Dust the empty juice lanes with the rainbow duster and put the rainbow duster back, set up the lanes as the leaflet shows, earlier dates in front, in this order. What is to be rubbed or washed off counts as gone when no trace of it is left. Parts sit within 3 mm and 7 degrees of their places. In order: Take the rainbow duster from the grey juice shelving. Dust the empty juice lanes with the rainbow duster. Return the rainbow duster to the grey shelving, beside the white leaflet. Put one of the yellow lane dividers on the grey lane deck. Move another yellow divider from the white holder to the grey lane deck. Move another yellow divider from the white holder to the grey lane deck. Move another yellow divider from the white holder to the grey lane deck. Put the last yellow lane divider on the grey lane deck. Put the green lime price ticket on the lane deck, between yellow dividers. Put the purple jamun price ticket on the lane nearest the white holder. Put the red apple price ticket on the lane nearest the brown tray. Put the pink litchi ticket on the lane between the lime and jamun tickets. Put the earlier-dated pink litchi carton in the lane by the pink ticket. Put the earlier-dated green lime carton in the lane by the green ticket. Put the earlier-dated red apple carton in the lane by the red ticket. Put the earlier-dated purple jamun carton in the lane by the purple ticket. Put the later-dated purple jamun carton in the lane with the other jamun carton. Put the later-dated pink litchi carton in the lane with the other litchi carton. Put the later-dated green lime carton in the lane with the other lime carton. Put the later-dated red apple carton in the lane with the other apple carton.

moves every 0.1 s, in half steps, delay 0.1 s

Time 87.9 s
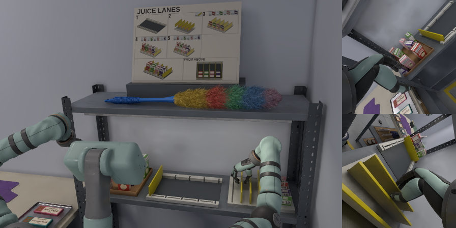C517 R565650507506597525403500523016t513525604i518554606m503554605e566642433 L412613487500600500477500403048t512491604i517430605m504430605e341597439

R499496496500500500500
R499496496t499503500i500496500m500497500
Rt499505500i500494500m500494500
hold
Rt500504500i500494500m500494500
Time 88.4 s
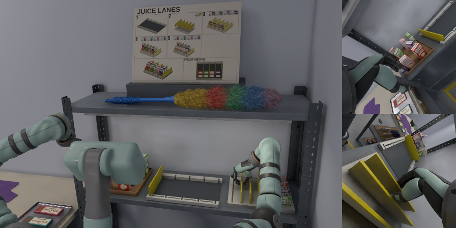C517 R565651507506597525403500524012t513527604i518551606m503552606e566643433 L412613487500600500477500403048t512491604i517430605m504430605e341597438

Rt500504500i500494500m500494500
Rt500504500i500494500m500494500
Rt500502500m500497499
Rt501505498i499496498
Rt501509496i499494497
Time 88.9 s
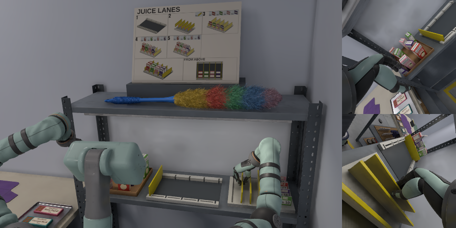C517 R565651507506597525403500524002t512530605i518545606m503545606e566643433 L412613487500600500477500403048t512491604i517430605m504430605e341597439

Rt501512495i499493496m500498498
Ri499493497
R499494496i499492497m500496498
R499478496t501510497
R495462497
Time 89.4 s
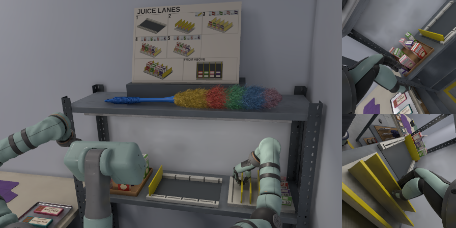C517 R565651507506597525403500524001t512532604i518545606m503545605e566643433 L412613487500600500477500403048t512491604i517430605m504430605e341597439

R482462502500500498500
R463470507
R440476515499500496500
R423480521497498495500
R407486523496498493500
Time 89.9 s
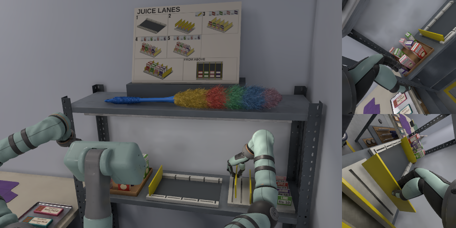C517 R558643509508597524403502524001t512531604i518544606m503545605e564638436 L412613487500600500477500403048t512491604i517430605m504430605e341597439

R399490523496498493500
R396492520496498493500e448502540
R393494518496500493500
R393494516497500495500
R394494512499498494500
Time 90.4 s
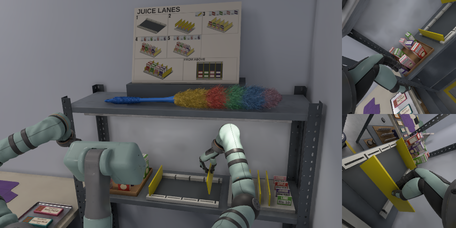C517 R530641516516597520403511522001t512531604i518544605m503545605e552637446 L412613487500600500477500403048t512491604i517430605m504430605e341597439

R393496508499498494500
R394498505498500492500
R400500504498500492500
R408504502499500494500e437500522
R434510500
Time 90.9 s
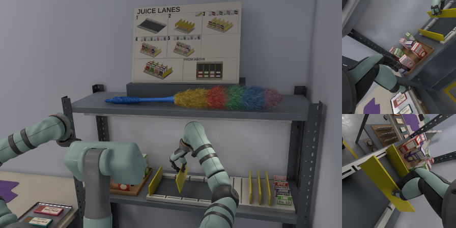C517 R501642519523596517404519521001t512531604i518544605m503545605e537634453 L411613487500600500477500403048t512491604i517430605m504430605e341597439

R462516497500500498500
R484510496
R499502496
hold
hold
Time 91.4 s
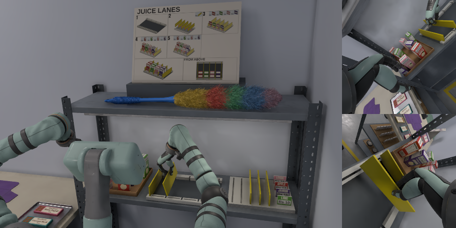C517 R490645519525595516405521521001t512531604i518544605m503545605e530636455 L411613487500600500477500403048t512491604i517430605m504430605e341597439

hold
hold
hold
R503496497
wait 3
R501490496496500509500
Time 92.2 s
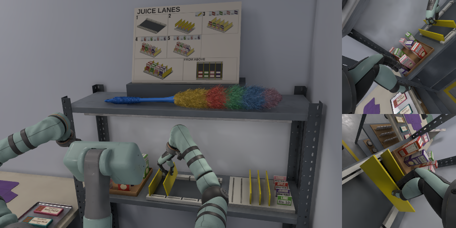C517 R491645519525595516405521521001t512531604i518544605m503545605e531636455 L411613487500600500477500403048t512491604i517430605m504430605e341597439

R501486498494500516500t500511496m501497499
R501492498495500512500
R501500498499500504500
R501504496
R501504496
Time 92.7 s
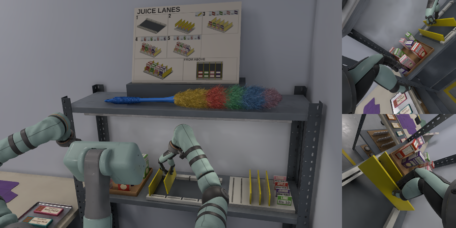C517 R491644519517598513403514521001t512531604i518544605m504545606e531636455 L411613487500600500477500403048t512491604i517430605m504430605e341597439

R501504498500498500500
R500502498
R497502497500498500500
R499502496500498502500
R506504499500498510500
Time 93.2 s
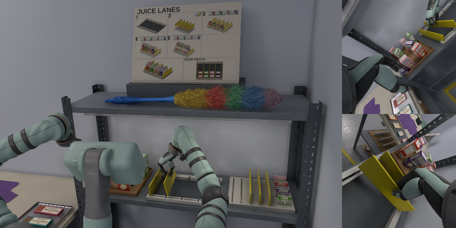C517 R490646519517598513403514519001t512532604i518544605m504545606e531637455 L411613487500600500477500403048t512491604i517430605m504430605e341597439

R512504499503500520500
R516506498504504524500
R516504498503504522500
R510504500501504512500
R500504502
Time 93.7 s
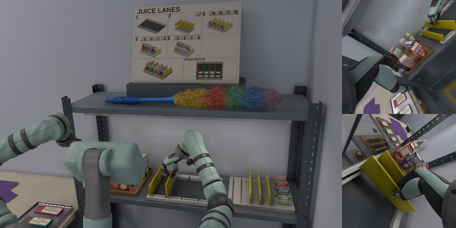C517 R493648519500599516402497521000t512532604i518544606m504545605e535644453 L411613486500600500477500403048t512491604i517430605m504430605e341597438

R496502501500502498500
R496502499501504498500
R498502500501504498500
R498502499501504498500
R501504496504502499500
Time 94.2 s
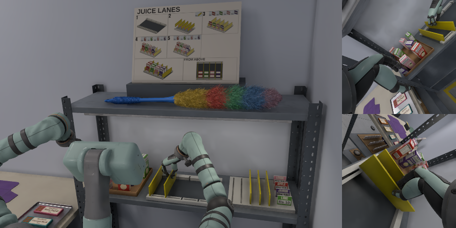C517 R492648520502599516403498524000t512532604i518544606m504545605e535645453 L411613486500600500477500403048t512491604i517430605m504430605e341597439

R505502495507498502500
R506502492507498504500
R506502492507498504500t501511496i500493497
R502500493
R501498496502500501500
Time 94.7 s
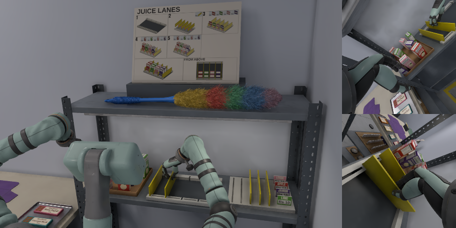C517 R492650519499598522403494523001t512532604i518544606m504545605e537649451 L411613487500600500477500403048t512491604i517430605m504430605e341597439

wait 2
Rt501505498i499496499m500498499
Rt499500500i499500500m500499500
Rt500499500i500501500m500501500
Rt500499500i500502500m500502500
R501498498t500498500i501502500m500503500
Rt500497500i500503500m500503500
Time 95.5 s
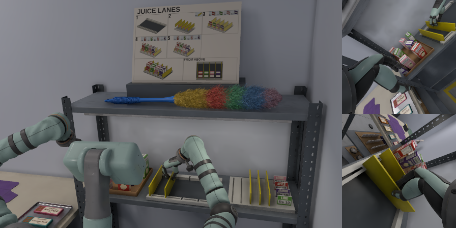C517 R492650519499597522403494523004t512530604i518546606m504547606e537649451 L411613487500600500477500403048t512491604i517430605m504430605e341597439

Rt500494500i500508500m500507500
Rt500496500
hold
Ri499502500
R501486498
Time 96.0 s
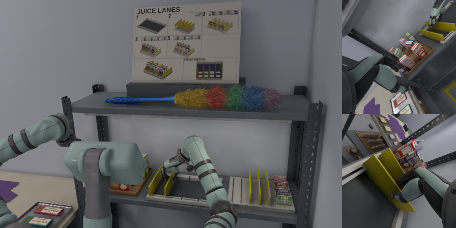C517 R492650519499597522403494523016t512525604i518554606m504554606e537650450 L411613487500600500477500403048t512491604i517430605m504430605e341597439

R501468498
R507462496
R521466495
R540474496
R557484496500498498500e516490496
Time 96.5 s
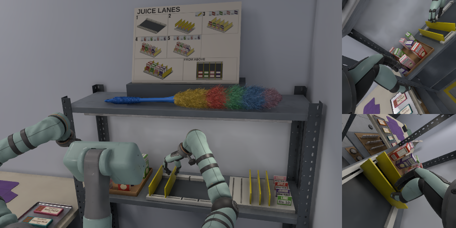C517 R495643518499597522403494523017t512525604i518554606m504554606e538645451 L411613487500600500477500403048t512491604i517430605m504430605e341597439

R575490494e524494490
R589494493
R599496490501500498500
R600498488501500496500
R599498486
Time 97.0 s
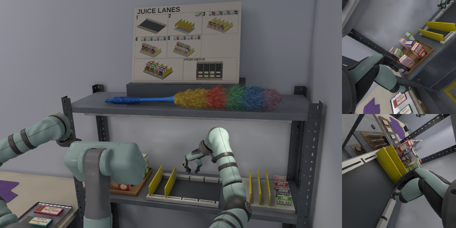C517 R519642517500597523403495522017t512525604i518554606m504554606e548642447 L411613487500600500477500403048t512491604i517430605m504430605e341597439

R597498482499500496500
R596500480501500496500
R598500478e526490481
R597500476501502496500e522488482
R595500475501502496500e524484482
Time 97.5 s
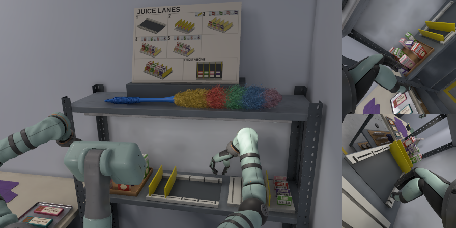C517 R547642513502597524403497522017t512525604i518554606m504554606e559639441 L412613487500600500477500403048t512491604i517430605m504430605e341597439

R590500472501502496500e522482482
R585500471501502496500
R576498473
R560500475501500498500
R537498483
